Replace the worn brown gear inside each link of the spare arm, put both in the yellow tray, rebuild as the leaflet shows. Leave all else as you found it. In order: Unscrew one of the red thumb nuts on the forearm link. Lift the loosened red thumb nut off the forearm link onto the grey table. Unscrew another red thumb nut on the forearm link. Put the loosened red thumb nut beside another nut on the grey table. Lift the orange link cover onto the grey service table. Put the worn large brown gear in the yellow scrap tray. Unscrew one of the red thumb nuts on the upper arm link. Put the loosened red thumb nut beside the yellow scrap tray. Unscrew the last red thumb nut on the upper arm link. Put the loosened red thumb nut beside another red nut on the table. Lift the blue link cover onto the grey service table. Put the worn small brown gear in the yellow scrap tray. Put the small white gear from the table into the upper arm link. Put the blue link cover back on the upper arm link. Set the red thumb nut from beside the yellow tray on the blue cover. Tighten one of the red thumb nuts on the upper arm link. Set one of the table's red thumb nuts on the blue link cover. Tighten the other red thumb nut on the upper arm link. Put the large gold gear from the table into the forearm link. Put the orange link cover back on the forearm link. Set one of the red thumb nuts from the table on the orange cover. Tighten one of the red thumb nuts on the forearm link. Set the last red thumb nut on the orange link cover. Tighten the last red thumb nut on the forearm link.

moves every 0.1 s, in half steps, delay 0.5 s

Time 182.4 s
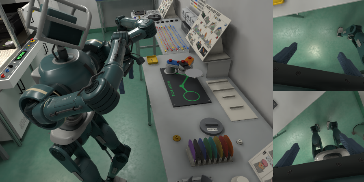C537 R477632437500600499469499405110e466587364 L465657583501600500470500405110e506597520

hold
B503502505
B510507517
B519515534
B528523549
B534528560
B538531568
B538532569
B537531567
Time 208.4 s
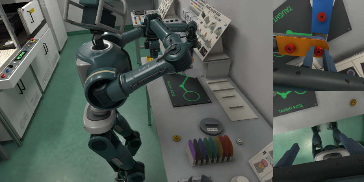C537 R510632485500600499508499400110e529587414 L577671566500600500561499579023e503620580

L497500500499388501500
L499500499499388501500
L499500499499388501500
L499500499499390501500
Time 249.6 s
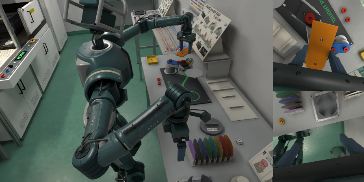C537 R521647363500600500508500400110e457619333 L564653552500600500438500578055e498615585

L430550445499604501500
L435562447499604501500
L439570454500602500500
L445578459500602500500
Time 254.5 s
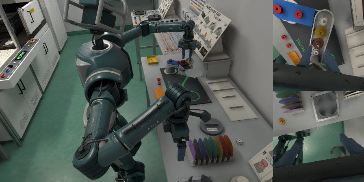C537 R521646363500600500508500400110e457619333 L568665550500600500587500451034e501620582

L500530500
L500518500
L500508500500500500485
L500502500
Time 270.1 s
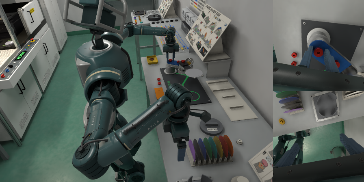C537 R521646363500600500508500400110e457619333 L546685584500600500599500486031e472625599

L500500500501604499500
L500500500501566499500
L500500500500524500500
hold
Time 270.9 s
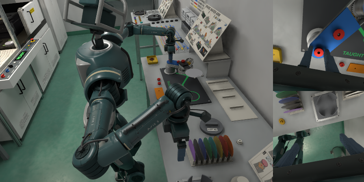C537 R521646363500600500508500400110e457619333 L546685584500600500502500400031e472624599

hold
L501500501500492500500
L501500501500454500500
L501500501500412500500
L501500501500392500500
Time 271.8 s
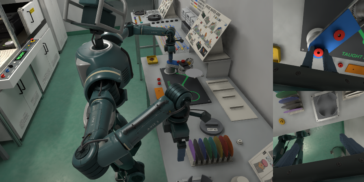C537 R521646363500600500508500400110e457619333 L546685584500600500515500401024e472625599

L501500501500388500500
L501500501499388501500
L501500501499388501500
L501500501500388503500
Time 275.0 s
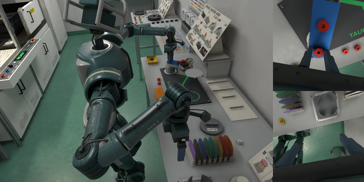C537 R521646363500600500508500400110e457619333 L546685584500600500438500421031e472626599

L500500500501612499500
L500500500500612500500
L500500500500610500500
L500500500500610500500
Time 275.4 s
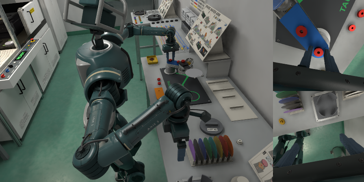C537 R521646363500600500508500400110e457619333 L546685584500600500400500490031e472626599

L500500500500612500500
L500500500499612499500
L500500500500612497500
L499500501501612499500e499492501
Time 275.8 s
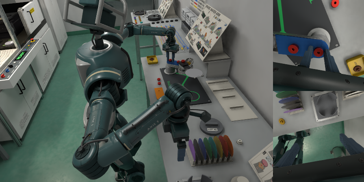C537 R521646363500600500508500400110e457619333 L546685584500600500425500566031e472625599

L500500500500612500500
L501500501500610500500
L500500500500610500500
L500500500500612500500
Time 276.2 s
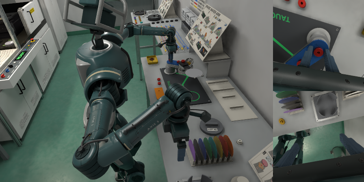C537 R521646363500600500508500400110e457619333 L546685584499600500486500599031e472626599

L500500500500612500500
L500500500500610500500
L500500500500612500500
L500500500500612497500
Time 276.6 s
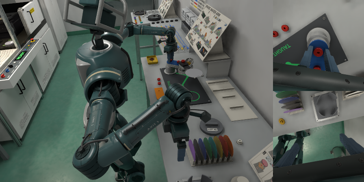C537 R521646363500600500508500400110e457619333 L546685584500600500570500571031e472625599

L500500500500610497500e499492501
L500500500500610500500
L500500500500612500500
L500500500500612500500
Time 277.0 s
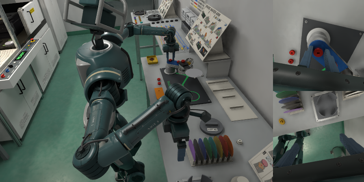C537 R521646363500600500508500400110e457619333 L546685584500600500600500497031e472625599

L500500500501604499500
L501500499500564500500
L500500500500526500500
hold
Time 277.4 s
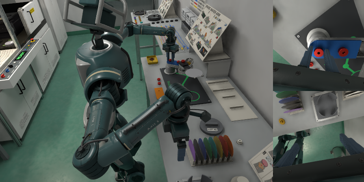C537 R521646363500600500508500400110e457619333 L546685584500600500567500426031e472624599

hold
L500500500500498500479
hold
hold
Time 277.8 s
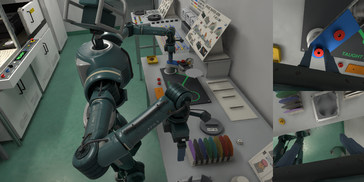C537 R521646363500600500508500400110e457619333 L546685584500600500504500400031e472625599

hold
L500500500500492500500
L500500500500454500500
L499500501500414500500
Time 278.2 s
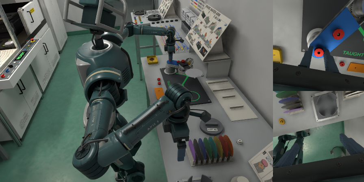C537 R521646363500600500508500400110e457619333 L546685584500600500502500400026e472625599

L499500501500394500500
L499500501499390501500
L500500500499388501500e503494500
L500500500499388501500
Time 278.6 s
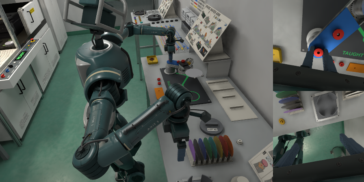C537 R521646363500600500508500400110e457619333 L546685584500600500505500400023e472625599

L500500500499388501500
L500500500499390501500
L500500500499388501500
L500500500499388501500
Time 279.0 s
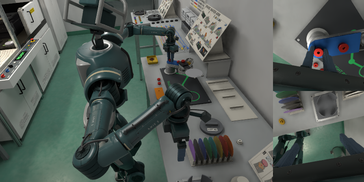C537 R521647363500600500508500400110e457619333 L546685584501600500560500420023e472625599

L500500500499388501500
L500500500499388501500
L501500501500390503500
L501500501499388501500e500496500
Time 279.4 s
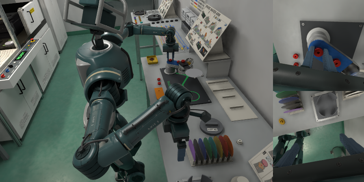C537 R521646363500600500508500400110e457619333 L546685584500600500600500499023e472625599

L501500501499388501500
L501500501499388501500
L501500501500388500500
L501500501500388500500
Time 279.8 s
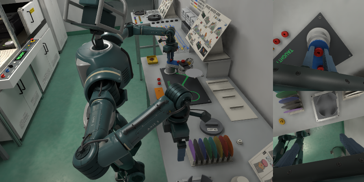C537 R521646363500600500508500400110e457619333 L546685584501600500569500573023e472625599

L501500501499390501500
L501500501499388501500
L501500501500388500500e503494500
L501500501500390500500
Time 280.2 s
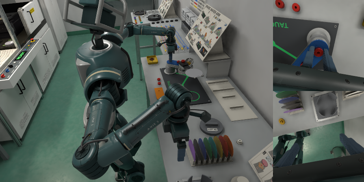C537 R521646363500600500508500400110e457619333 L546684584500600500504500600023e472625599

L500500503500388500500
L500500503500388500500
L500500503500388500500
L500500503499390501500
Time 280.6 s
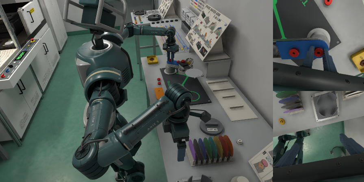C537 R521646363500600500508500400110e457619333 L546684584500600500423500563023e472626599

L500500503499388501500
L500500503499396501510
L500500503500434500508
L500500500500476500500
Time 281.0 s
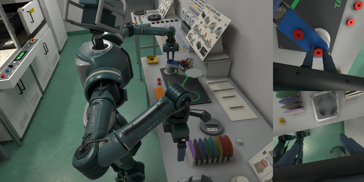C537 R521647363500600500508500400110e457619333 L546684584500600500401500487023e472625599

hold
L500500497499508501500
L500500500500546500500
L500500500500588500500e503492500
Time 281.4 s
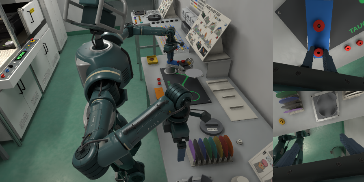C537 R521646363500600500508500400110e457619333 L546684584500600500440500420028e472626599

L500500500500608500500
L500500500501610499500
L500502500501612499500
L500500500500612500500
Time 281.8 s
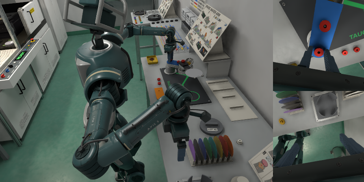C537 R521646363500600500508500400110e457619333 L546684584500600500449500414031e472626599

L500500500500614500500
L500500500501612499500
L500500500501612499500
L500500500500612500500
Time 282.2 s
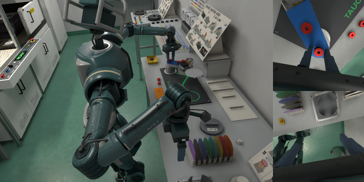C537 R521646363500600500508500400110e457619333 L546684584500600500405500470031e472625599

L500500500500610500500e503494500
L500500500500612500500
L500498500500612500500
L500500500500606500500
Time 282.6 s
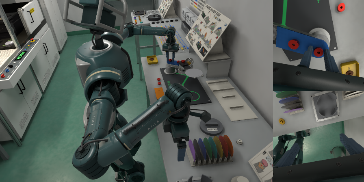C537 R521646363500600500508500400110e457619333 L546684584500600500414500550031e472626599

L500500500499568499500
L500500500499526499500
hold
L500500500500498500479
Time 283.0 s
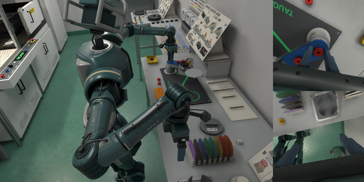C537 R521647363500600500508500400110e457619333 L546684584500600500478500598031e472625599

hold
hold
hold
L501500501500492500500
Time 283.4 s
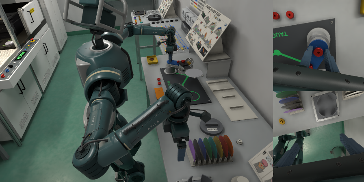C537 R521646363500600500508500400110e457619333 L546684584500600500529500596031e472625599

L501500501501454501500
L501500501501414501500
L501500501500392500500
L501498501500388500500
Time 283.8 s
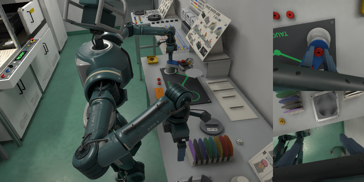C537 R521646363500600500508500400110e457619333 L546684584500600500528500596024e472625599

L501498501500388500500e503494500
L501498501500388500500
L501498501500386500500
L501496501500386500500
